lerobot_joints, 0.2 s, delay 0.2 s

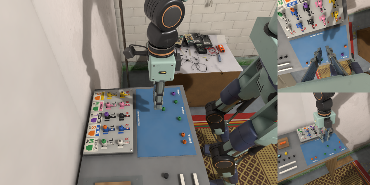R joints -25 34 2 114 -3 31 21, 426 204 61, 2 0 -100, 16 -99 0, 19. Torso joints 407. Base. Camera 416 611 514, 11 -69 -72, -99 -13 -4
{"j1.pos": -25.5, "j2.pos": 33.7, "j3.pos": 2.4, "j4.pos": 114.4, "j5.pos": -3.3, "j6.pos": 31.1, "j7.pos": 21.4, "grip.pos": 14, "t1.pos": 407.1, "forward.pos": 0.0, "left.pos": 0.0, "turn_left.pos": 0.0}

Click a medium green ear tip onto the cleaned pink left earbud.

{"j1.pos": -25.4, "j2.pos": 34.5, "j3.pos": 2.1, "j4.pos": 119.3, "j5.pos": -3.6, "j6.pos": 26.2, "j7.pos": 21.4, "grip.pos": 14, "t1.pos": 407.1, "forward.pos": 0.0, "left.pos": 0.0, "turn_left.pos": 0.0}
